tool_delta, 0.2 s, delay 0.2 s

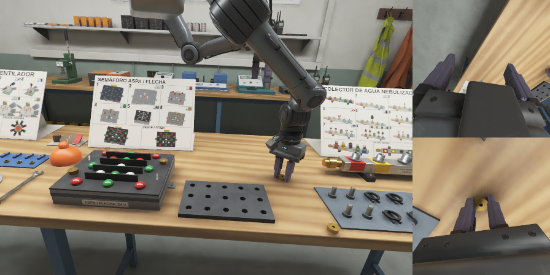R 265 383 630, 0 100 0, -74 0 68, 25. L 255 128 1056, 0 100 0, 31 0 -95, 94. Base. Camera 399, 2 38 93, 100 -4 0

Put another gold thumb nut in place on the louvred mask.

R500500481500500500475 B500500500
